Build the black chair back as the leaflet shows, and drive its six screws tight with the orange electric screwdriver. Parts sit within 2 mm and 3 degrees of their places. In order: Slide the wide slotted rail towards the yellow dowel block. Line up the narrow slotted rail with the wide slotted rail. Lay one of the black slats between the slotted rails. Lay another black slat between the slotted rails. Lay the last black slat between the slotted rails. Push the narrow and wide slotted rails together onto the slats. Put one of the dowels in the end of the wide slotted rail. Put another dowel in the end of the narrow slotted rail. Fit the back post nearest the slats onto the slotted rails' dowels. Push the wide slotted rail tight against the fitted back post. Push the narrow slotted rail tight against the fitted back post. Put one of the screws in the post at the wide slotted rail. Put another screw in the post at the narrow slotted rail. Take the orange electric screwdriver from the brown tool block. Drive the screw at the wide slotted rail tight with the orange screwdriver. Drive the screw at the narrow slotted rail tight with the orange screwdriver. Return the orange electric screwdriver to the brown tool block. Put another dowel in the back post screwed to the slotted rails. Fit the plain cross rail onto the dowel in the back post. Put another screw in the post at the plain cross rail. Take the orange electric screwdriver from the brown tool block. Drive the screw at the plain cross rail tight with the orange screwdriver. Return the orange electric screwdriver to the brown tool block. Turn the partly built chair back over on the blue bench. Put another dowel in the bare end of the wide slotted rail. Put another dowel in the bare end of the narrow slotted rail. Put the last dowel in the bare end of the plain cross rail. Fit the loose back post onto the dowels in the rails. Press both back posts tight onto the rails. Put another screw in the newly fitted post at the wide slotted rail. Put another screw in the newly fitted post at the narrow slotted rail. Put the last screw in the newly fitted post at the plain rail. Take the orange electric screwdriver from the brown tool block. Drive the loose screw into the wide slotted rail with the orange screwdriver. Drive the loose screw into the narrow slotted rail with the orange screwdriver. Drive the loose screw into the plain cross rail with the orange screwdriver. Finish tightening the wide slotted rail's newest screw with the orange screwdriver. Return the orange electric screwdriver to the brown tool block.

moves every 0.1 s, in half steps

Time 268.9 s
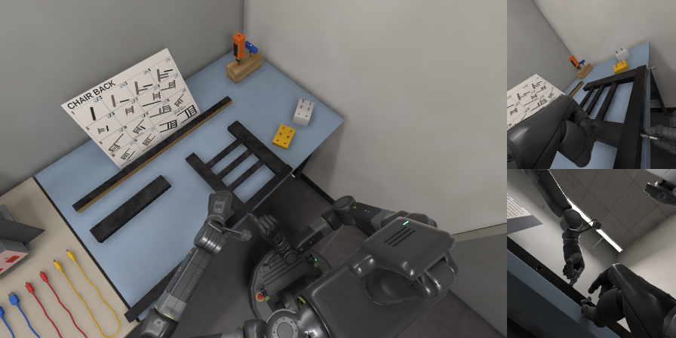C565 R518729309430495571498400492012t515527625i515566626m507544570r490541562l478540555e616734319 L495715320512594532494533406000t521456580i518455624m506457575r490460566l477461560e454675211

Rm499500502r500498503 Li500498501
Rm500500502r500500502l500499503
R504498499m500500502
Rm500500502
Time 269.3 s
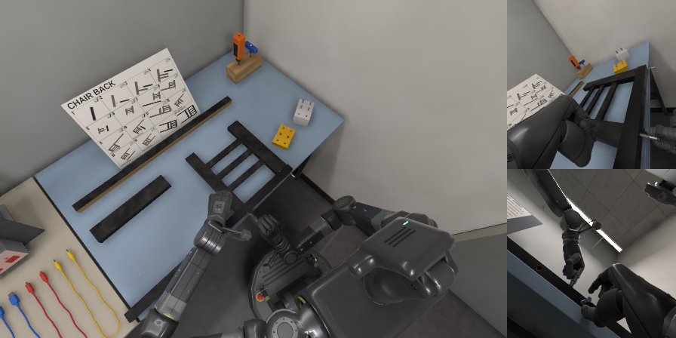C565 R518729309430495571498400492013t515527625i515566626m506544573r490540566l479538559e616734319 L495715320512594532494533406000t521456580i518453624m506457575r490460566l477461560e454676211

Rl500501501
hold
hold
R516496487 L495488498496504506500
R528486474 L486478497494508511500
